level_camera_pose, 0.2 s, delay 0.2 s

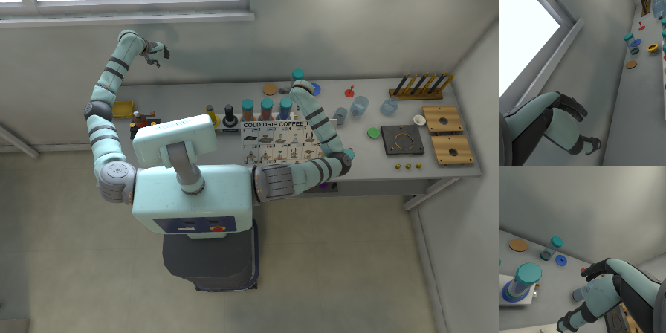R 218 1121 786, -1 100 1, 56 0 83, 75, tips 13 -5 104, 18 83 106, 3 84 106. L -379 1059 949, 0 100 0, -53 0 -85, 40, tips 13 -13 105, 18 -66 105, 4 -65 105. Base. Camera 1419, -1 92 40, 100 1 0
R555780446499600501556500583075t500500500i500500500m500500500 L405765487500600500447500415040t500500500i500500500m500500500 B500500500

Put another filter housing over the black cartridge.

R578780431499600500577501563075t500499500i499500500 Li500500501
